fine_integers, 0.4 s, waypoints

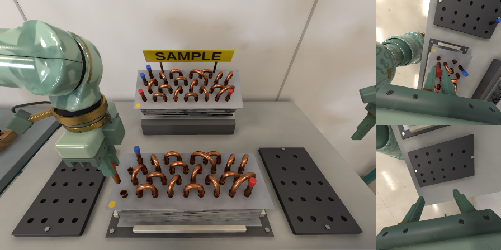R 444 -436 223, -1 0 -100, 100 1 -1, 70. L 380 155 239, 0 0 -100, 100 1 0, 14. Base. Head 0 41. Camera 174 0 525, 76 0 -65, 0 -100 0
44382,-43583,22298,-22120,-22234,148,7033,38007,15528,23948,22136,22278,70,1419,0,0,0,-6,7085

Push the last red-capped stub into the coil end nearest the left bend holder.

44387,-43588,22291,-22118,-22234,149,7033,38072,15504,21809,22142,22278,65,21,2,3,1,1,7086
